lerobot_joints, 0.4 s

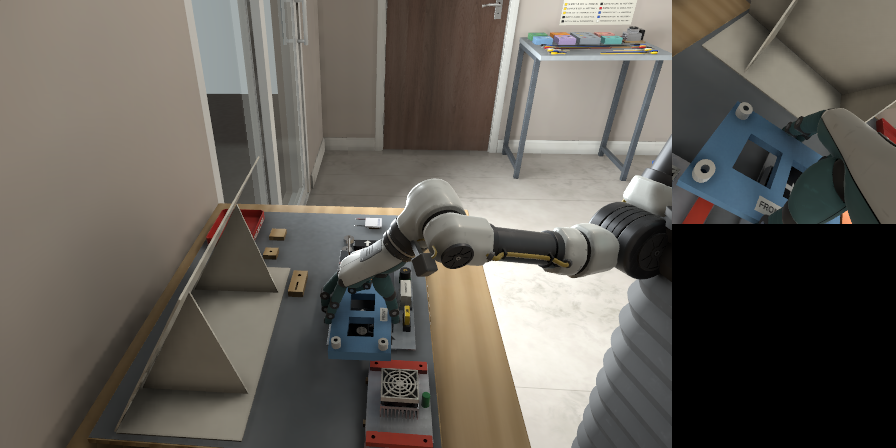R joints 21 -9 84 -20 -70 18, 558 -198 918, 0 0 -100, 96 -28 0, 93, tips 15 -6 124, 24 103 125, 7 100 126, -10 43 56, -22 42 51. Torso joints 454. Base. Camera 703 396 1466, -15 -84 -52, -98 19 -2
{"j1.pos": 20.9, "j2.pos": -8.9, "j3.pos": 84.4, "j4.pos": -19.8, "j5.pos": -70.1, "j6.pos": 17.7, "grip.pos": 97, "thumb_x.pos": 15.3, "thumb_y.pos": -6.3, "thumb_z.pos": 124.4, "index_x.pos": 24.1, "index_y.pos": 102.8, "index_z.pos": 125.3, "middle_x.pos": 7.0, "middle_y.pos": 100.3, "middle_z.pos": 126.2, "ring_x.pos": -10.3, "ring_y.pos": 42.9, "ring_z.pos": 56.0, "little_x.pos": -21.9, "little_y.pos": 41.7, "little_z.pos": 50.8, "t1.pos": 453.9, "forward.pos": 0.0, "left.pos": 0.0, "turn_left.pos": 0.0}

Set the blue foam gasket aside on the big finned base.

{"j1.pos": 21.4, "j2.pos": -9.0, "j3.pos": 83.4, "j4.pos": -20.0, "j5.pos": -69.6, "j6.pos": 18.0, "grip.pos": 81, "thumb_x.pos": 14.3, "thumb_y.pos": 15.3, "thumb_z.pos": 126.9, "index_x.pos": 22.9, "index_y.pos": 93.9, "index_z.pos": 127.2, "middle_x.pos": 6.6, "middle_y.pos": 87.5, "middle_z.pos": 126.2, "ring_x.pos": -10.7, "ring_y.pos": 42.4, "ring_z.pos": 55.6, "little_x.pos": -21.5, "little_y.pos": 41.7, "little_z.pos": 50.8, "t1.pos": 453.9, "forward.pos": 0.0, "left.pos": -0.1, "turn_left.pos": 0.0}
